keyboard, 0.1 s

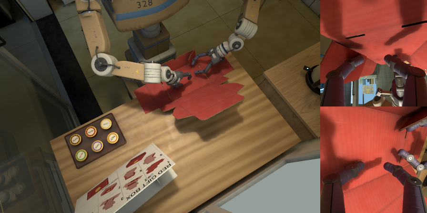R 119 977 499, 51 82 26, 72 -58 38, 36, tips 0 -25 146, 0 27 147. L 179 972 581, -74 65 -20, 24 -3 -97, 39, tips 0 29 146, 0 -26 147. Base. Camera 1808, -1 94 35, 100 1 0

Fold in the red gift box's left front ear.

R> z23 L> a3 f1 w1 l1
